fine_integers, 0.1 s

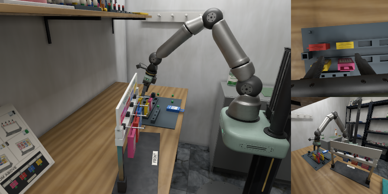R 601 -92 144, 28 1 -96, 2 -100 -1, 72. Base. Camera 306 994 573, 24 -89 -38, -96 -26 1
60132,-9202,14398,-31023,-281,-4421,7165,0,0,0

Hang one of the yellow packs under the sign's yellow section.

61085,-10777,13702,-31075,-201,-4213,7165,3,10,0
